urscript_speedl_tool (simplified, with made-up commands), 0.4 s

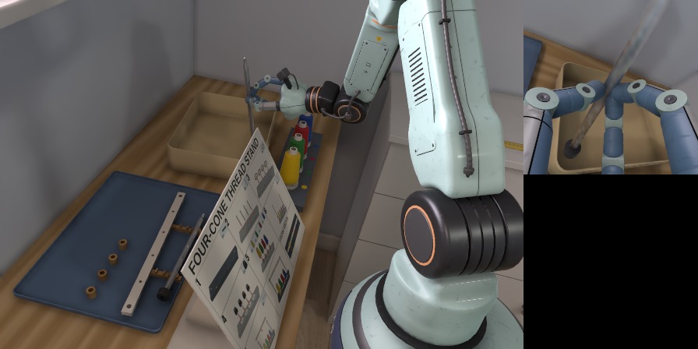R 29 481 920, -85 29 45, 46 -3 89, 4, tips 0 -14 145, 8 5 143, -2 5 145. Base. Camera 751, 6 61 79, 99 -10 0

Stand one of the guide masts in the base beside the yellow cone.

speedl(in_tool([-0.057, -0.053, -0.207, -0.03, 0.46, 0.04]), a=5)
rq_move(238)
set_thumb([0.000, 0.000, 0.000])
set_index([0.000, 0.000, 0.000])
set_middle([0.000, 0.000, 0.000])
set_base([0.000, 0.000, 0.000])
